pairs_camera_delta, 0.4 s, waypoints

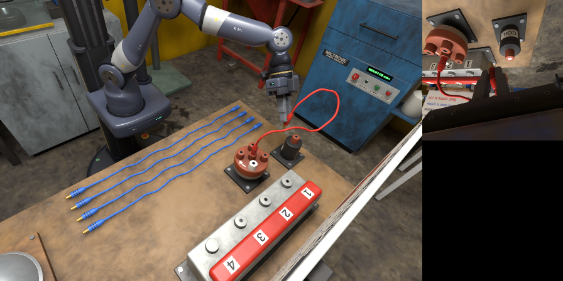R 231 -72 750, 15 97 20, 73 -24 63, 14. Base. Camera 661, 7 -66 -74

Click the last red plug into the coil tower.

position x=+36 y=+13 z=+8 rotation rx=+8.8 ry=+10.8 rz=-3.9 grip=-14 | base forward=+0 left=+0 turn_left=+0.0
